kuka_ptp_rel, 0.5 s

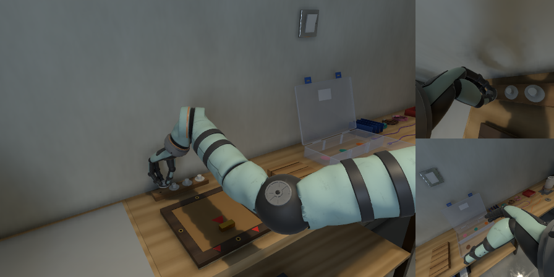R joints 109 81 -37 142 -119 99 -64, 375 -84 382, 23 78 -58, 88 -42 -22, 81, tips 13 -10 103, 18 89 104, 3 90 105. L joints 30 65 14 67 56 -94 72, 502 698 55, 0 1 -100, -45 -89 -1, 5, tips 13 -31 104, 21 -49 105, 5 -47 105. Torso joints 172. Base. Camera -121 669 413, 92 -14 -37, -17 -98 -5

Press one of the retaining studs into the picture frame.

R: PTP_REL {A1 -0.10, A2 -0.02, A3 -0.08, A4 -0.08, A5 -0.07, A6 -0.09, A7 -0.06}
L: PTP_REL {A1 -17.55, A2 -1.42, A3 9.43, A4 23.23, A5 9.50, A6 -2.43, A7 -3.45}
L: GRIP(0.0)
